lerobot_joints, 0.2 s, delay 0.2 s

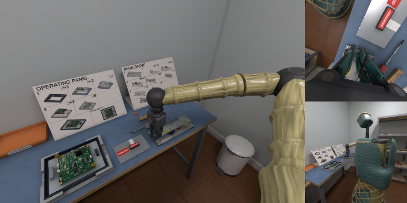R joints 108 56 69 128 94 79 -41, 576 -205 54, 0 0 -100, 93 36 0, 13. Torso joints 591. Base. Head -20 35. Camera 133 -30 606, 77 -27 -58, -33 -94 0
{"j1.pos": 108.2, "j2.pos": 56.0, "j3.pos": 68.5, "j4.pos": 127.8, "j5.pos": 94.4, "j6.pos": 79.1, "j7.pos": -41.3, "grip.pos": 12, "t1.pos": 590.9, "forward.pos": 0.0, "left.pos": 0.0, "turn_left.pos": 0.0, "pan.pos": -19.5, "tilt.pos": 35.5}

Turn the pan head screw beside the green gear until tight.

{"j1.pos": 107.8, "j2.pos": 57.6, "j3.pos": 69.4, "j4.pos": 129.0, "j5.pos": 94.0, "j6.pos": 80.0, "j7.pos": -88.0, "grip.pos": 12, "t1.pos": 588.8, "forward.pos": 0.1, "left.pos": 0.0, "turn_left.pos": 0.0, "pan.pos": -19.5, "tilt.pos": 35.5}
